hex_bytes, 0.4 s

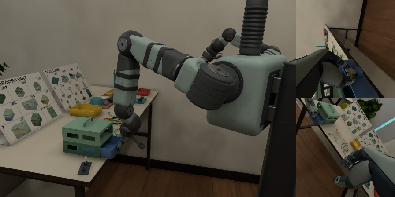R 257 228 1214, -1 100 0, -100 -1 8, 33, tips 13 17 104, 17 62 106, 3 62 105, -11 62 102. L -102 477 927, -52 83 17, -28 2 -96, 10, tips 13 -23 104, 13 -53 105, 5 -38 52, -9 -36 47. Base. Camera 1323, 1 27 96, 100 -4 0

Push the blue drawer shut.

80080080080080080098A8008008008008008008008008008008008007E08078188278357DDFFF800800800800800800800800800800800800800800800
